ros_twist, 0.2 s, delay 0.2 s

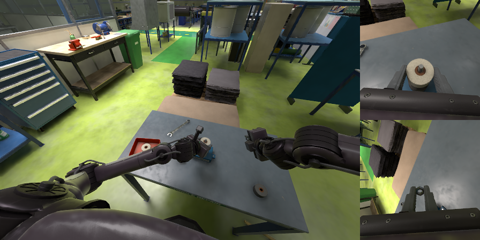R 520 -182 205, 73 7 -69, -58 -47 -66, 15. L 505 0 121, 71 -37 -60, -46 -89 0, 52. Base. Camera 131 23 647, 67 20 -71, 29 -96 0

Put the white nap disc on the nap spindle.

right_twist: {linear: {x: -0.003, y: 0.000, z: 0.001}, angular: {x: 0.00, y: 0.00, z: 0.00}}
right_gripper: {position: 0.000}
left_twist: {linear: {x: -0.002, y: 0.000, z: -0.026}, angular: {x: 0.00, y: 0.00, z: 0.00}}
left_gripper: {position: 0.045}
cmd_vel: {linear: {x: 0.000, y: 0.000}, angular: {z: 0.00}}
